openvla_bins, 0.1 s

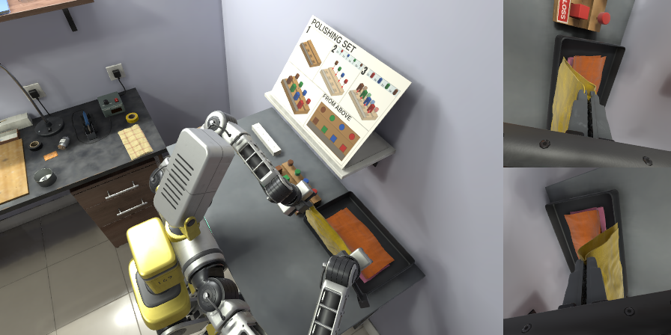R 308 287 913, 47 20 86, -70 67 23, 2. L 191 127 1043, 55 31 78, 70 -67 -22, 2. Base. Camera 1881, -1 -63 -78

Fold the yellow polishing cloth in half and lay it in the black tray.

143 125 132 132 135 123 7 143 124 132 132 136 122 7 128 128 128
